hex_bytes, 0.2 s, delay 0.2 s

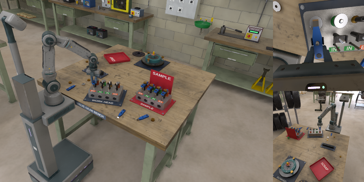R -313 937 1536, 0 100 1, 99 0 -15, 24. Base. Camera 2050, 3 55 83, 100 -6 0

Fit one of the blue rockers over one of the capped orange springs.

800800800800800800AE6800800800
